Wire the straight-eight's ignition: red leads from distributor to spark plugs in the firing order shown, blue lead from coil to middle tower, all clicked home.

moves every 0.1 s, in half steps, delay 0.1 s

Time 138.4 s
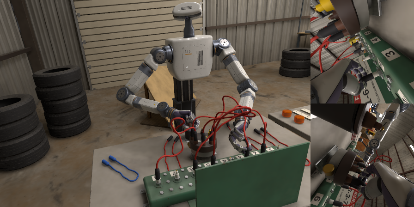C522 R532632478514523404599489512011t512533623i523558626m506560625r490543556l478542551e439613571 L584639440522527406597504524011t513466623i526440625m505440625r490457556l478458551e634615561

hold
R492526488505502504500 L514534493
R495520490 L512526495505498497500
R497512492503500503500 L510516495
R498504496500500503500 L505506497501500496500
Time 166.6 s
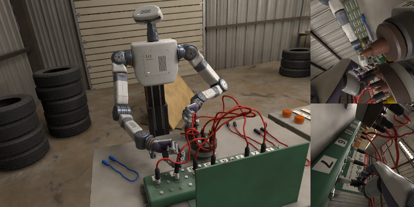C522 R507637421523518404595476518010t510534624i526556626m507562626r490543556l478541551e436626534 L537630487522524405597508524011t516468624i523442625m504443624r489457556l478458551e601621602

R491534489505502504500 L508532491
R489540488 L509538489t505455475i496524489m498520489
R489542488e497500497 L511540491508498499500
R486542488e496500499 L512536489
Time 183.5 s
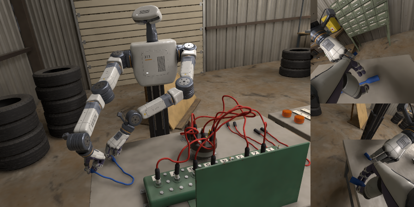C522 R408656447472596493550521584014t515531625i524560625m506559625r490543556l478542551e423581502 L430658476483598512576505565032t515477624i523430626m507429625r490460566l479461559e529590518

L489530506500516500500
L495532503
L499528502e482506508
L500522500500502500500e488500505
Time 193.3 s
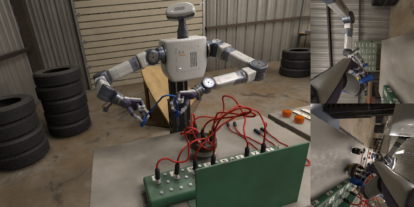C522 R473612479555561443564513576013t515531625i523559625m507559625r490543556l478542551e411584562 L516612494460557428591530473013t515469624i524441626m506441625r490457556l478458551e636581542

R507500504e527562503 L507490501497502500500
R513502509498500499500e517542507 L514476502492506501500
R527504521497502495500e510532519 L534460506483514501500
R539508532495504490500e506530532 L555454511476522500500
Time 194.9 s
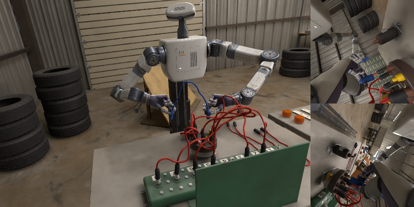C522 R510617505560536429574506567013t515531625i523559625m507559625r490543556l478542551e425613590 L555616491429519433569507428013t514469624i523442626m506441625r490457556l478458551e658571557

R569510555492504485500 L471502451
R567510554492504485500 L471504451498500499500
R561512549493504486500e527514545 L475514456e458506466
R555512543494504489500e521508537 L478526462e460512470
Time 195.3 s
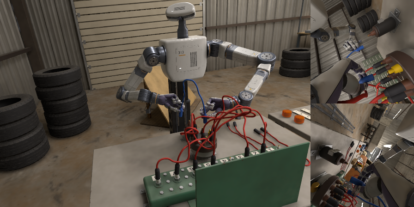C522 R523619515561527425577503564013t515532625i524559625m506559625r490543556l478542551e433619600 L549617482429519433569507428013t515469624i523442626m507441625r490457556l478458551e651573550

R540508533495502493500t502520493i498490496m499490495 L486536474
R528504522497502495500 L492538485
R515500510t501519494i498491497m499491496 L497528495
L498514499t504481494
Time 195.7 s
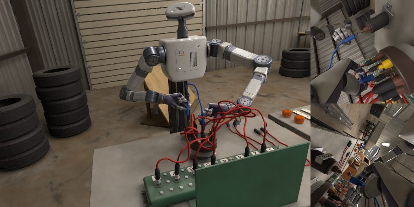C522 R532621521560521423578501562013t516532625i524559625m506559625r490543556l478542551e437621606 L546623477429520433569506428013t515469624i523442626m507441625r490457556l478458551e644576546

Lt504478493i498513495m499509496
Lt504476491i498514494m498511495
Lt504474491i498515494
Lm499511495
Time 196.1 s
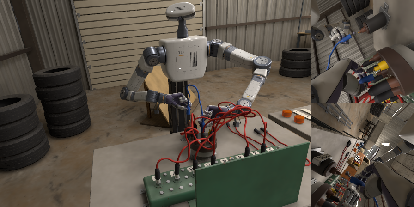C522 R533621522560520423579501562013t516532625i524560625m505559625r490543556l478542551e437621607 L546624476429519432570506428013t515469624i523442626m507441625r490457556l478458551e644577546

hold
hold
hold
hold
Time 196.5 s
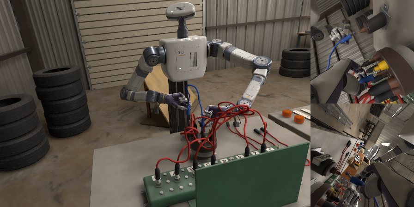C522 R533621522560520423579501562013t516532625i524560625m505559625r490543556l478542551e437621606 L546624477429519432570506428013t515469624i524442626m507441625r490457556l478458551e644577546

R504512495500500497500 L498502499503500503500
R508522491502500494500 L500504497506500505500
R508536491 L500508497510498506500
R504540493 L500510497510498506500
R500536497 L498512499
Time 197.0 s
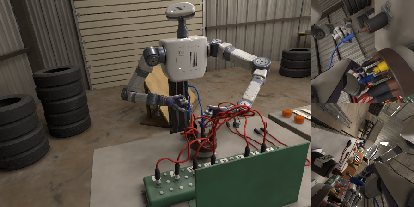C522 R534624520561520423579498562013t516532625i524560625m505559625r490543556l478542551e439622607 L546625476429520433570510429013t515469624i524442626m507441625r490457556l478458551e643578546

R500526500 L498514499
R500520500 L498514499t506474490
R500516500502500501500 L498514499
R500514500 L498512499
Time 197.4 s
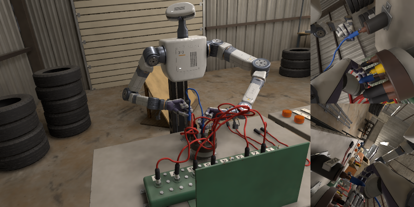C522 R534630520561519423579498562013t516532625i524560625m505559625r490543556l478542551e441623608 L546627476429521433570513430013t515469624i524442626m507441625r490457556l478458551e642580546

R500510500 L500510500t504481494i498512496m499508497
Lt505480493i497513495m499509496
Rt501520493i498489496 Lt506477491i497514494m499510495
Rt502522492i498488495m500489495 Lt506474490i497515493m499512494
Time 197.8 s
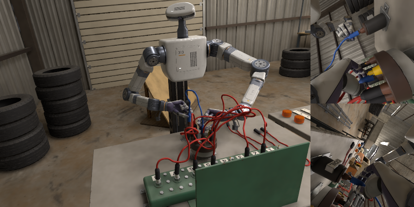C522 R534632520561520423579498562013t515532625i524560625m505559625r490543556l478542551e441623608 L546629476429520433570513430013t514469624i524442626m506440625r490457556l478458551e642581546

Rt502525491i498487495
R498504499t502526490m500488494
Li497515494
Rt503526490i497487495
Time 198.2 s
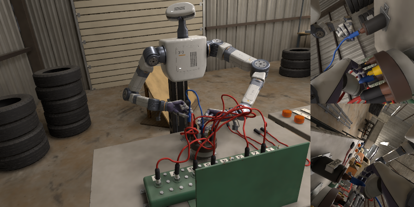C522 R534632520561520423579498562012t515532625i524559625m506559625r490543556l478542551e441623608 L546629476429521433570513430012t514469624i524442625m506441625r490457556l478458551e642582546

Rt503528488i497486494m500487493 Lt507472489i497516493m500513494
R500506497t506541479i496479490m499480489l500500501 L501506496t509460479i496523489m499519490
R498510496t507544476i496477489m499478488 L502510494503500500500t509457476i496525488m499521489
R497516495 L504518493t509457476
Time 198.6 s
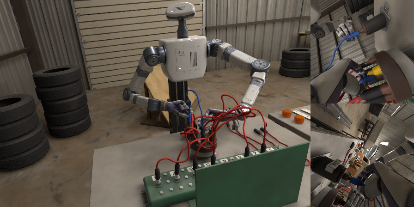C522 R534632520561520423579498562011t515532625i527558625m507559625r490543556l478542551e441623608 L546629476429520433570513430012t515468624i525442625m509441625r490457556l478458551e642582546

R494522489503502503500t507544475m498478487 L507526492m496520489
R495526488 L506532490503498497500i495525487m498522488
R495526488 L509532487
R495530488502500504500 L510534485t512458476m501523486
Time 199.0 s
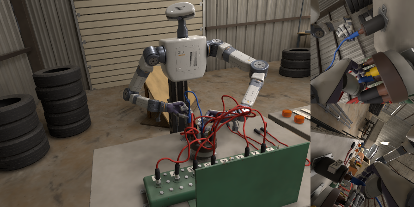C522 R534633520561520423579498561011t513533624i522559625m505559625r490543556l478542551e442623608 L546631476429521433570513430011t512467623i523442626m505440625r490457556l478458551e641583546

R495530485 L510536485t509458477i496524489m499522488
L509532484504500495500
R496522486
hold
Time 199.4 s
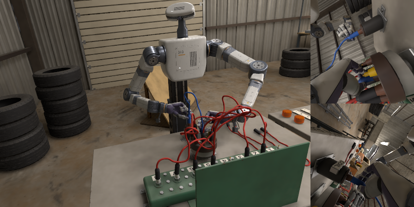C522 R534635520561520423579498562011t513533624i521560625m505559625r490543556l478542551e442624608 L546632476429521433570513430011t512467623i526442626m506439625r490457556l478458551e640584545

hold
R498514490 L508520488503498497500
R500508494503500503500 L505510491501498498500
R503500497502500501500 L502502494498500499500
R503494500500500500500 L500494497
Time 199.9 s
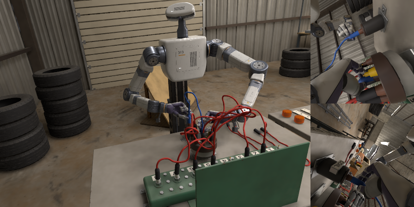C522 R534634520561520423579498562011t514533624i522560625m505559625r490543556l478542551e442624608 L546632476429521433570514430011t512467624i526442626m507439625r490457556l478458551e640584546

Rt507544475i498477490m500479488l501500500 L498492499498500499500
hold
R502496501
hold
L501496498
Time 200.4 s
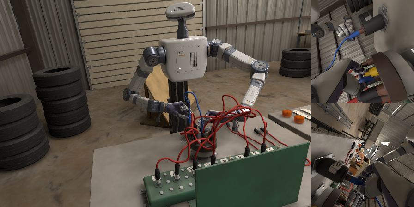C522 R534634520561521423579498561011t515533624i523560625m506558625r490543556l478542551e442623609 L546631476429521433570513430011t514467624i527442626m507439625r490457556l478458551e641583546

Rt502525491i498488496m500489495 Lt503477491i495512496m498512495
Rt499500500i499500500m500499500 Lt499500500i500501500m500501500
Rt500498500i500502500m500502500 Lt500502500i500498500m500498500
Rt500497500i500504500m499504500 Lt500504500i501496500m501496500
Rt499491499i500510500m500511500r500499502l500499501 Lt500506499i500491499m500493499r500501502l500501501
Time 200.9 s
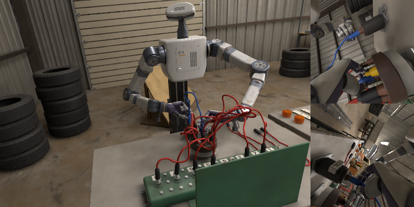C522 R534633520561520423579498562015t516530625i523561626m506560625r490543556l478542551e442623609 L546631476429521433570513430015t515469624i527441626m507438626r490457556l478458551e641583546

Rt499491499i500509500m500510500r500500504l500500503 Lt499506500i498492499m499495500r500503503l501503503
Rt499494500r500499504l500499504 Li497496499m499498499r500502506l500501504
Rt500499500i501502500r500497504 Lt498505501m499501500r500501504l500501503
Rr500497504l501498505 L505502497500502500500l501500506
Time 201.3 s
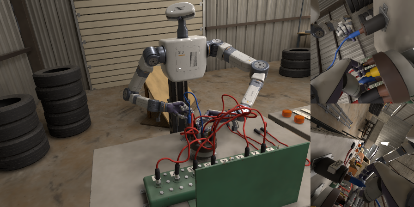C522 R534633520561520423579498562034t515522624i523570626m506570625r490543559l478541554e442623609 L545630477429521433570513430024t516472624i525432625m507432625r490460559l478460553e641583546

Rr500499504l501498503 Li499501500r500500502
R497496503t500501500r500501503l501499503 L505494497t498505500r500500502
R494488510504502501500r500500502l500500502 L504482498r500500502
R483480525511504502500r500500502 L509470505r500500502e519472503
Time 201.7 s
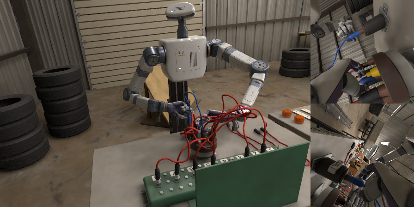C522 R534633520561520423579498562033t515523624i524571626m506570625r490540564l479539558e442623609 L545630477429521433570514430024t516472624i524433625m506434625r490460563l479461559e641583546

R470472540517506502500 L517464517t498505501r500500502
R461482556520506502500 L524468537501500498500t499501501r500500502
R462504570520504502500 L530478553504500498500t501497500
R478528579520504502500 L535486566504500498500t501496500r500500501
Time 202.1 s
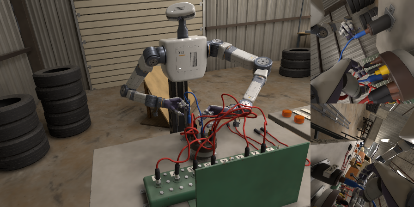C522 R528629529558530424581492558033t515523624i524571626m506570625r490540566l478539560e435614619 L549624481429521433570513430028t514477625i524434625m506434625r490460565l479460559e649577550

R505538579526506501500 L540492570504500498500
R534538570533506502500e518486546 L544494571505500497500
R562528557538506502500e532514521 L550492568511498494500
R578520545540506503500e555538511 L554490566518496489500
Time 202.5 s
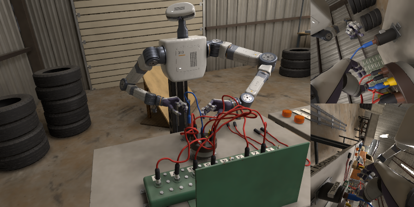C522 R528636542555541427583484554033t515523624i524571626m506570625r490540566l478539560e436609628 L556622492430524433571514431025t515473625i524434625m506434625r490460566l479460559e658574557

R587512534541504504500e578556505 L556486563525494487500
R587510526541504504500e598562504 L558484559530494484500
R583508517543504503500e605560499 L560484553533494481500
R574510512543504503500e594554487 L560486547534494479500
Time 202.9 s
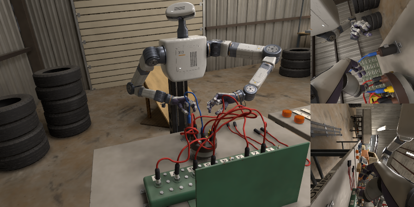C522 R544640549552560439585472545033t515523624i524571626m506570625r490540566l478539560e450618629 L567620504435539435575518436024t515473625i524434625m506434625r490460566l479460559e667563566

R567512506543502503500e573548468 L557486545536494481500
R558514503541502504500e554544454 L555488543536494481500e515428534
R551512500540502506500e543540445 L555488543536494481500e514442539
R545512497539504507500e539536444 L555494543535492478500e512454540
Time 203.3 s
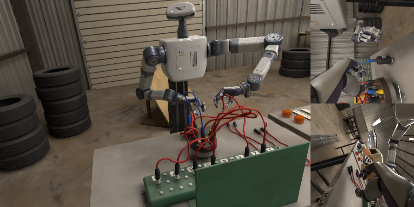C522 R558642551550575457586462534033t515523624i524571626m506570625r490540566l478539560e465628624 L579618513444561444580521443024t515473625i524434625m506434625r490460566l479460559e672548573

R542510495537504509500e536532441 L554498542535492478500e511462536
R538510496535504512500e533528441 L551504539537492479500e508472531
R532510494533506513500e530524439 L550510536536492481500e506480524
R529508491532508515500e529522440 L547518534537492479500e505488518
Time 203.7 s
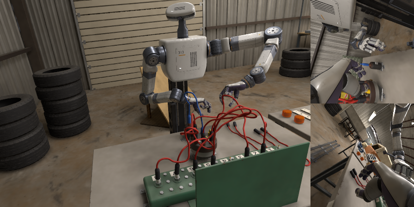C522 R566645551545586476589460522033t515523624i524571626m506570625r490540566l478539560e472634613 L590618522457579457585521452024t515473625i524434625m506434625r490460566l479460559e674541580

R525508490529510515500e527518442 L545524534537492479500e504498511
R524504491527510518500e527516442 L542532531537492479500e502506504
R521504489525512520500e526512440 L540542530534492479500e501514496
R519502487524514521500e524510439 L537554527534494479500e499522486
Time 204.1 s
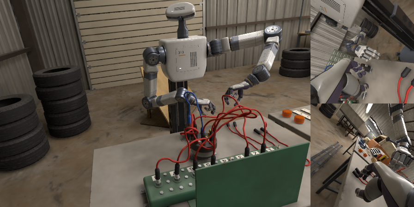C522 R570647550534593491594466509033t515523624i524571626m506570625r490540566l478539560e477638602 L599623529471592476590519462024t515473625i524434625m506434625r490460566l479460559e675540583

R515504486524514521500e523508440 L533564523537494479500e496530475
R513502488521516521500e523506440 L528576519537492479500e492542466
R512502486523516520500e522502442 L522586514534492479500e491556462
R512502486521516519500e518500441 L516590512533492481500e486564458
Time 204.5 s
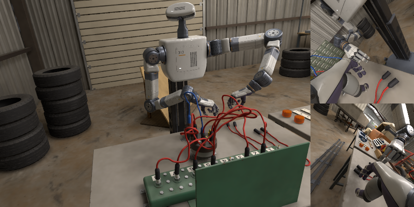C522 R573648548521598504598479496033t515523624i524571626m506570625r490540566l478539560e481639590 L606635534485599497594514470024t515473625i524434625m506434625r490460566l479460559e674546579

R509504487520514517500e512498444 L509582505529494483500e482564457
R506504490517512515500e507498450 L503568500525494484500e479554460
R505504491515510510500e505496461 L500552497519496487500
R502502494509508505500e503498476 L498532499512496492500
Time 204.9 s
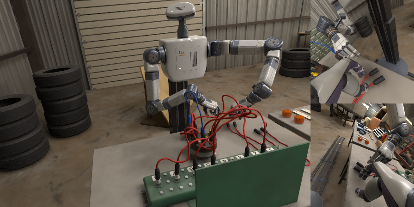C522 R574648546511598515598492485033t515523624i524571626m506570625r490540566l478539560e484639580 L609651536497599516597507476024t515473625i524434625m506434625r490460566l479460559e671557572

hold
R500500500
R502500501500500500500
hold
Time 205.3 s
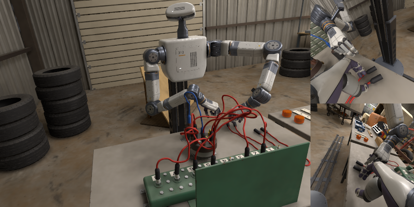C522 R575648546509598519598495481033t515523624i524571626m506570625r490540566l478539560e484639577 L609655536500598522597505478024t515473625i524434625m506434625r490460566l479460559e669560568

R500500500 L500502500t500502500i500498501m500498500
L503508508
L505516518i500499500e510512519
L509526532e515524532
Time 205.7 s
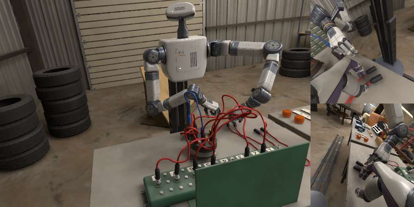C522 R575648546509598519598495481033t515523624i524571626m506570625r490540566l478539560e484639577 L609655537500598521597505478027t515474625i524432626m506432625r490460566l479460559e669560569

L509534535499500502500
L507536528
L504534511
L500528503
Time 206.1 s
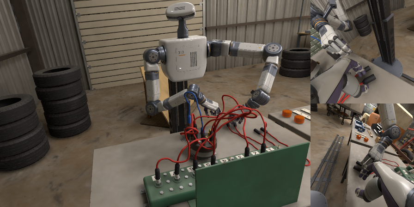C522 R575648546509598519598495481033t515523624i524571626m506570625r490540566l478539560e484639577 L611661542499598521597505478028t515475625i524432625m506432625r490460566l479460559e671564573

L498522499
L500514500
hold
hold
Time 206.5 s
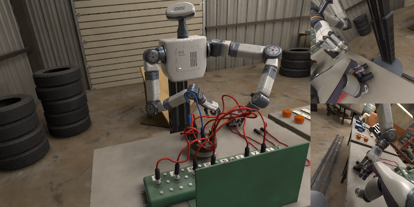C522 R575648546509598519598495481033t515523624i524571626m506570625r490540566l478539560e484639577 L611665542499598521597506478028t515475625i524432625m506432625r490460566l479460559e670567572

hold
L497502500t501494500i500504500m500504500
L496502502
Lt500494500i500505500m500505500
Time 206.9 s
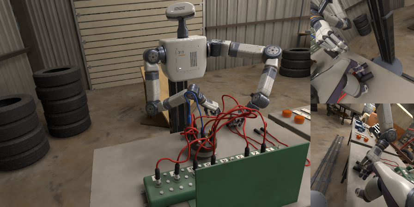C522 R575648546509598519598495481033t515523624i524571626m506570625r490540566l478539560e484639577 L611665542499598521597505478027t515474625i524433625m506433625r490460566l479460559e670567572

Lt500495500i500505500m500505500
Lt500495500i500505500m500505500
Lt500497500i500501500m500505500
Lt500494498i500502499m500501499
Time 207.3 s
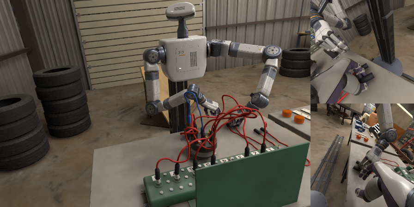C522 R575648546509598519598495481033t515523624i524571626m506570625r490540566l478539560e484639577 L611665543499598521597505478016t515469625i524438626m506439625r490460566l479460559e670567572

Lt501487496i499504498m500503498r500500498l500500498
Lt501481493i499508497m500506496r500500497
Lm499508497l500500497
Li498509498r500500497
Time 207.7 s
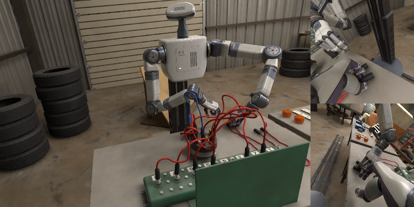C522 R575648546509598519598495481033t515523624i524571626m506570625r490540566l478539560e484639577 L611666543499598521597505478014t515467624i524438625m506439625r490460564l479460558e670567572

Lr500500497l501499498
Lt502484495m500508497l501499498
L500494500i499509497r500500497l500499498
L500480500
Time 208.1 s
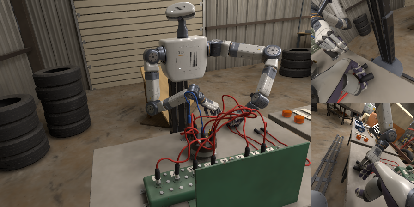C522 R575648546509598519598495481033t515523624i524571626m506570625r490540566l478539560e484639577 L610666543499598521597505478013t515467624i523439626m506439625r490460561l479460555e670567572

L511464494502504504500r500499497l500500498
R500500500 L530452487504510511500
R508500497e503498487 L553458480507516519500l500499498
R525500493e508496467 L566474473509520526500r499499498l500499498
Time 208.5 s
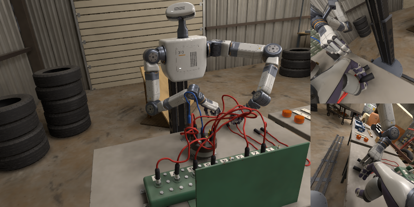C522 R575648546509598519598495481033t515523624i524571626m506570625r490540566l478539560e484639577 L612660542497598522597508475013t515467624i524439625m506439625r490459558l479459553e671565574

R551500484e519488436 L572492470510524531500
R583502475503500500500e537478407 L570500469510524531500
R602506470e550468392 L559500472509520524500r500498499
R602514470e558468410 L543500482507514517500
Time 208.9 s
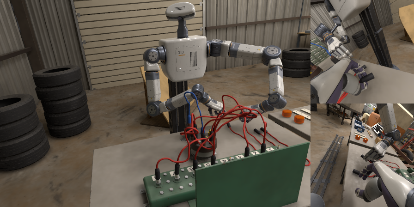C522 R583648543509598520598495481033t515523624i524571626m506570625r490540566l478539560e487637566 L625656537483594529589528463013t515467624i524439625m506439625r490458556l478458551e669569571

R578524478e549478450 L525500490503510508500
R545532489 L510500498502504504500
R515530498
hold
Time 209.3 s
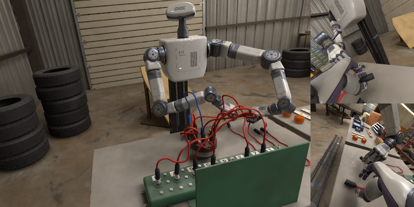C522 R599652538509597521598495481033t515523624i524571626m506570625r490540566l478539560e496632554 L631656534477591534583536458013t514467624i524439625m506439625r490457555l478458551e666572567

R499506502
R500502500
Lt504483494m499509496
R500502500
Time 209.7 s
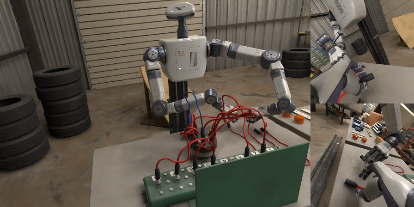C522 R599655538509597520598495481033t515523624i524571626m506570625r490540566l478539560e496633555 L630656534477591534583536458013t514467624i524439625m506439625r490457555l478458551e666572567

R503508505500498500500
R505518512500494500500
R508530518500492500500
R510536519497492500500
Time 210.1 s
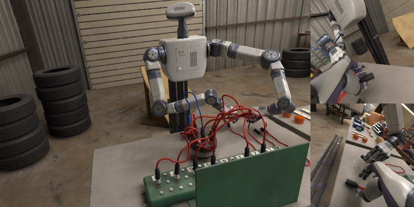C522 R599656539509597520598495482033t515523624i524571626m506570625r490540566l478539560e496633555 L630656534478591534583536458013t515467624i524439625m506439625r490457555l478458551e666572567

R507538514
R505532507
R502528501
R500522500
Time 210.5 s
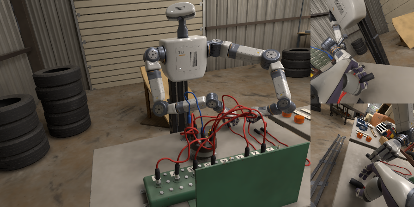C522 R601663542508598520599495486033t515523624i524571626m506570625r490540566l478539560e496633557 L630656534477591534583536458013t515467624i524439625m506439625r490457555l478458551e666572567

hold
hold
Rt500504500i500494500m500495500
Rt500504500
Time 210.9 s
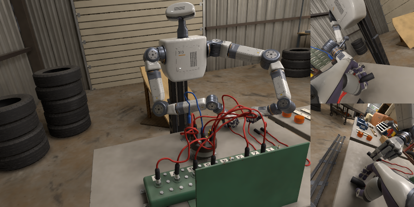C522 R601666542508598520599495486031t515524624i524570626m506570625r490540566l478539560e496634557 L630656534478591534583536458013t515467624i524439625m506439625r490457555l478458551e666572567

Rt500504500i500494500m500495500
Rt500505500i500494500m500495500
Ri500494500m500495500 L501500498
Rt500504500i500494500m500495500
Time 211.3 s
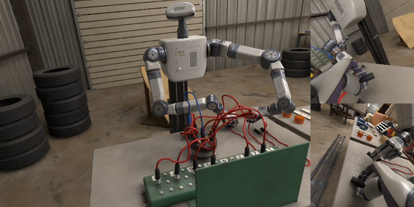C522 R601666542508598520599495486021t516527624i524562626m506564625r490540566l478539560e496634557 L630656534478591534583536458013t515467624i524439625m506439625r490457555l478458551e666572567

Rt499504500i500493500m500495500
Rt499500500i500499499m500495500
Rm500498500
Rt500508498i499494498m500498499r500500499l501500499
